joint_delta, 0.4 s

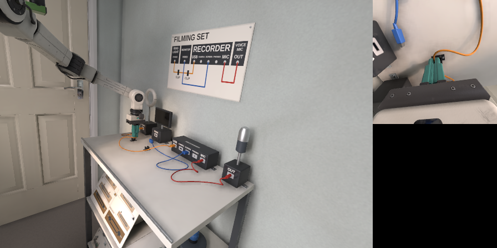R joints -56 70 105 65 -77 -69 -103, 837 166 34, -1 0 -100, -100 1 1, 3. Torso joints 525. Base. Camera 353 -712 383, 69 68 -25, 72 -69 12

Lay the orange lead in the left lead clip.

R485503514525504509488515 B500500500
